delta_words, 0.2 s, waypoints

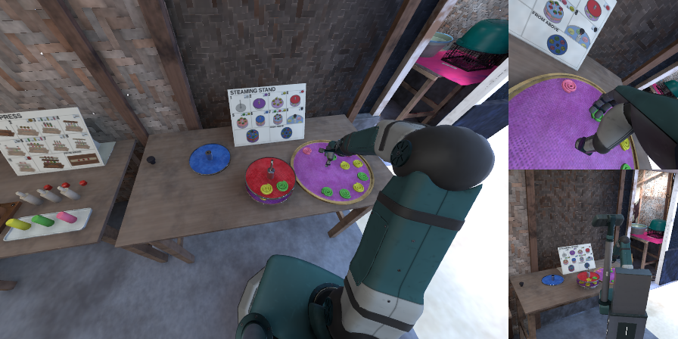R 353 622 535, 0 100 -1, 28 1 96, 53, tips 15 12 125, 22 81 125, 4 81 125. Base. Head 24 53. Camera 708, 0 80 60, 100 0 0

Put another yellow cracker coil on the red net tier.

R right 57 down 13 away 12 cw 4 tipright 1 close 1t499500500i500500500m500501500 B500500500
